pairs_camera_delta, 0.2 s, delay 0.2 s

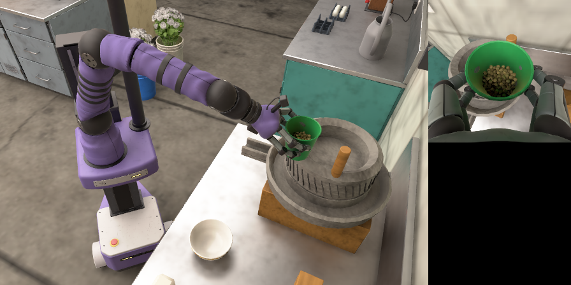R 228 -11 880, 84 40 36, -8 75 -65, 69, tips 18 -42 146, 18 43 146, -18 39 147, -18 -40 146. Camera 1018, 1 -71 -70

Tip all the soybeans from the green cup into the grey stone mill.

position x=+60 y=-52 z=+45 rotation rx=+9.5 ry=-5.3 rz=-5.7 grip=-15 thumb thumb_x=+0 thumb_y=+11 thumb_z=-1 index index_x=+0 index_y=-18 index_z=-2 middle middle_x=+0 middle_y=-18 middle_z=-3 ring ring_x=+0 ring_y=+18 ring_z=-3
